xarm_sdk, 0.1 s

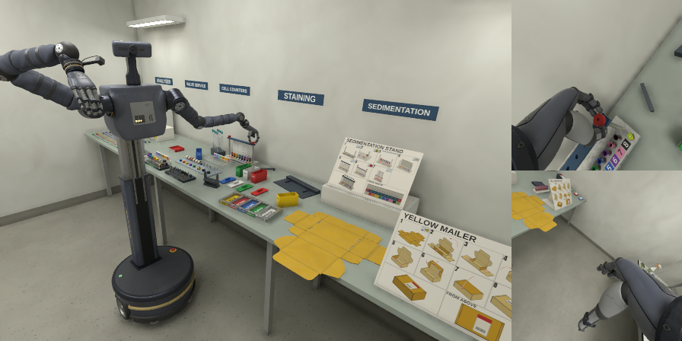R 424 -331 600, 0 0 -100, 100 0 0, 96, tips 15 -12 123, 21 106 124, 4 106 125, -13 107 122, -28 104 102. L 101 850 201, 0 0 -100, -37 -93 0, 26, tips 16 -26 124, 24 -67 125, 6 -68 125, -10 -42 56, -22 -42 51. Base. Camera 1572 -670 777, -64 68 -36, 72 69 2
right.set_servo_cartesian([423.8, -331.4, 599.9, 180.0, 0.0, 90.0])
right.set_gripper_position(850)
right.move_thumb(14.9, -12.1, 123.1)
right.move_index(21.1, 105.7, 124.2)
right.move_middle(4.0, 106.3, 125.3)
right.move_ring(-12.5, 106.7, 121.6)
right.move_little(-28.1, 104.4, 102.2)
left.set_servo_cartesian([100.7, 850.2, 201.0, -179.9, 0.0, -21.9])
left.set_gripper_position(233)
left.move_thumb(16.4, -26.4, 124.3)
left.move_index(24.3, -67.1, 125.0)
left.move_middle(5.9, -68.3, 125.3)
left.move_ring(-9.9, -41.8, 56.1)
left.move_little(-22.0, -42.1, 50.6)
base.move(0.0, 0.0, 0.0)

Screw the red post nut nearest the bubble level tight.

right.set_servo_cartesian([425.0, -330.9, 599.6, 180.0, 0.0, 90.0])
right.move_thumb(14.9, -12.0, 123.1)
left.set_servo_cartesian([102.1, 850.7, 200.2, -180.0, 0.1, 2.6])
left.set_gripper_position(241)
left.move_thumb(16.5, -25.9, 124.3)
left.move_index(24.2, -67.9, 124.9)
left.move_middle(5.9, -67.8, 125.3)
left.move_ring(-9.9, -40.3, 60.1)
left.move_little(-21.5, -40.6, 53.6)
